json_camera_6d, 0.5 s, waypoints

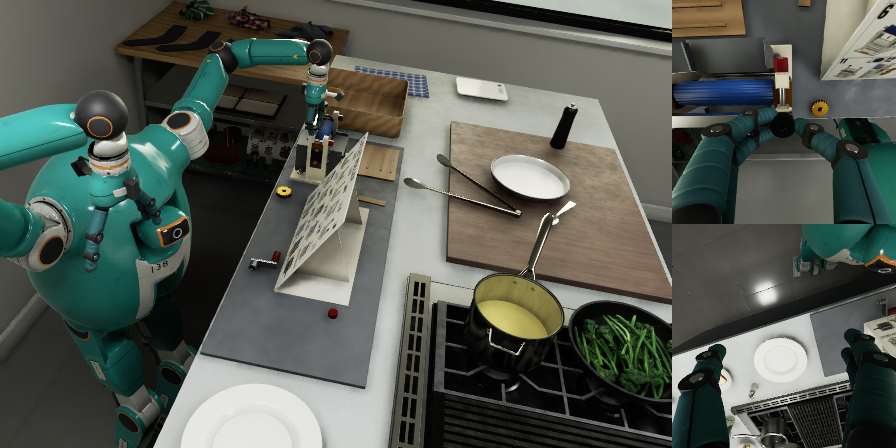R -364 24 993, -10 78 62, 42 -53 73, 126, tips 0 -75 146, 12 74 147, -12 74 147. L -70 -294 1753, -11 77 63, -25 59 -77, 17, tips 0 18 145, 12 -16 146, -12 -16 146. Base. Camera 1078, 10 -78 -62
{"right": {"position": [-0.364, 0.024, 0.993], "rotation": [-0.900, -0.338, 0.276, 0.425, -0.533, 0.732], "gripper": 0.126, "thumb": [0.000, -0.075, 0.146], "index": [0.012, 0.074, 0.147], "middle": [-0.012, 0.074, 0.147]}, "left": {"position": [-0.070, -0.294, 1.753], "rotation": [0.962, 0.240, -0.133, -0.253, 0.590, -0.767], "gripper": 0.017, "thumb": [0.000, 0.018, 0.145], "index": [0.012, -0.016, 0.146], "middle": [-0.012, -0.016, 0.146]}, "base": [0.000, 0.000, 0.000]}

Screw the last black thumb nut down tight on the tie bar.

{"right": {"position": [-0.364, 0.024, 0.993], "rotation": [-0.900, -0.338, 0.276, 0.425, -0.533, 0.732], "gripper": 0.126, "thumb": [0.000, -0.075, 0.146], "index": [0.012, 0.074, 0.147], "middle": [-0.012, 0.074, 0.147]}, "left": {"position": [-0.070, -0.296, 1.753], "rotation": [0.232, 0.635, -0.737, -0.967, 0.067, -0.247], "gripper": 0.002, "thumb": [0.000, 0.002, 0.139], "index": [0.012, -0.006, 0.143], "middle": [-0.012, -0.005, 0.142]}, "base": [0.000, 0.000, 0.000]}
